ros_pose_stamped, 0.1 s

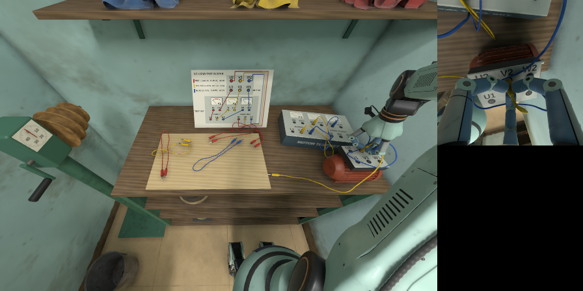R 370 -355 1066, -11 -17 -98, -58 -79 20, 7, tips 0 -11 131, 9 6 131, -10 7 131. Base. Camera 46 211 1521, 60 -1 -80, -1 -100 0
pose: {position: {x: 0.3702, y: -0.3554, z: 1.0656}, orientation: {x: 0.945, y: -0.311, z: -0.026, w: 0.099}}
gripper: {position: 0.0073}
thumb: {thumb_x: 0.0000, thumb_y: -0.0115, thumb_z: 0.1305}
index: {index_x: 0.0093, index_y: 0.0063, index_z: 0.1308}
middle: {middle_x: -0.0099, middle_y: 0.0071, middle_z: 0.1312}
base: {forward: 0.0000, left: 0.0000, turn_left: 0.000}

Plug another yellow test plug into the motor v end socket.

pose: {position: {x: 0.3696, y: -0.3574, z: 1.0576}, orientation: {x: 0.945, y: -0.311, z: -0.028, w: 0.100}}
gripper: {position: 0.0000}
thumb: {thumb_x: 0.0000, thumb_y: 0.0017, thumb_z: 0.1221}
index: {index_x: -0.0063, index_y: -0.0039, index_z: 0.1172}
middle: {middle_x: 0.0064, middle_y: -0.0038, middle_z: 0.1166}
base: {forward: 0.0001, left: 0.0000, turn_left: 0.000}
